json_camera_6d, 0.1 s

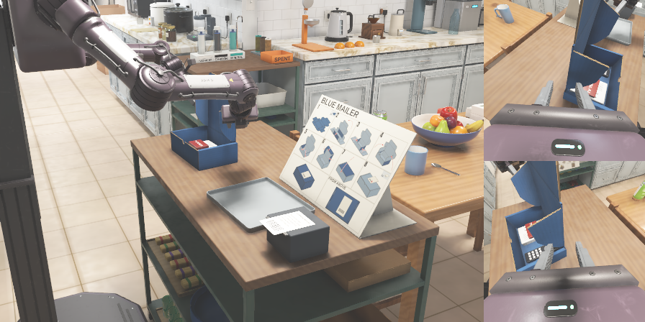R -15 -124 1713, -8 27 96, 99 -7 10, 44. L -146 -211 1948, 61 76 -23, -64 29 -71, 44. Base. Camera 1545, -1 -93 -38
{"right": {"position": [-0.015, -0.124, 1.713], "rotation": [-0.096, -0.959, 0.265, 0.993, -0.072, 0.099], "gripper": 0.044}, "left": {"position": [-0.146, -0.211, 1.948], "rotation": [0.473, -0.581, -0.663, -0.637, 0.294, -0.712], "gripper": 0.044}, "base": [0.000, 0.000, 0.000]}

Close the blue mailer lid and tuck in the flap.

{"right": {"position": [-0.027, -0.143, 1.684], "rotation": [-0.217, -0.940, 0.262, 0.976, -0.206, 0.070], "gripper": 0.034}, "left": {"position": [-0.139, -0.214, 1.953], "rotation": [0.460, -0.576, -0.676, -0.663, 0.285, -0.693], "gripper": 0.035}, "base": [0.000, 0.000, 0.000]}
